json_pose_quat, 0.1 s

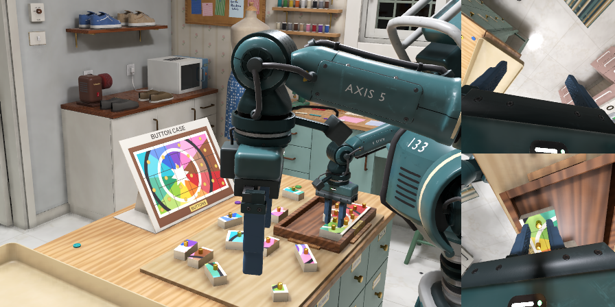R 222 -424 934, 0 0 -100, 87 -49 0, 30. L 372 451 1290, 0 0 -100, 0 100 0, 110. Base. Camera 328 1016 1569, 13 -95 -30, -99 -15 2
{"right": {"position": [0.222, -0.424, 0.934], "rotation": [0.000, -0.862, -0.506, 0.000], "gripper": 0.030}, "left": {"position": [0.372, 0.451, 1.290], "rotation": [0.000, -0.001, 1.000, 0.000], "gripper": 0.110}, "base": [0.000, 0.000, 0.000]}

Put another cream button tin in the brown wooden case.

{"right": {"position": [0.235, -0.392, 0.949], "rotation": [0.000, -0.865, -0.502, 0.000]}}
